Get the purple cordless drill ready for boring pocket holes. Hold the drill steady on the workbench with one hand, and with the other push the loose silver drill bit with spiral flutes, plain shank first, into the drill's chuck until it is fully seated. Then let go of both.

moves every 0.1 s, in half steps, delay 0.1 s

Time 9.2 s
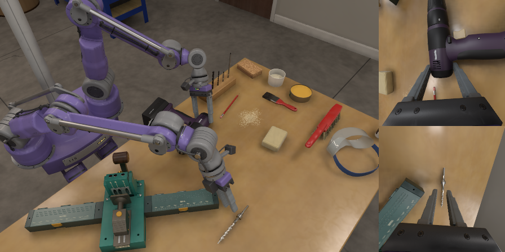C548 R520696347532591475563460433023e402642397 L504705444508588453419533548056e410600476

hold
hold
hold
R505512494500498500497
R510528485500494500495
R515542479500494500500
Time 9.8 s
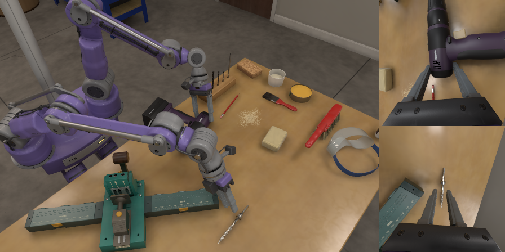C548 R520697346532591475563459434023e402643397 L504705445509588453418533546056e410600476

R518550478500494500500
R516542484
R510528490
R505516497
R503506500500500500482
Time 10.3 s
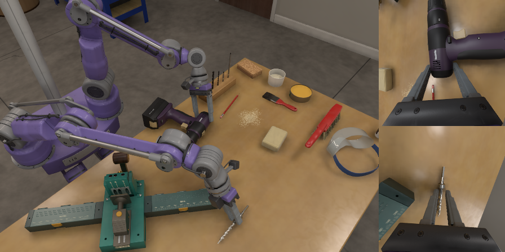C548 R524708342533591476566459437018e407653394 L504705445509588453418533546056e410600476

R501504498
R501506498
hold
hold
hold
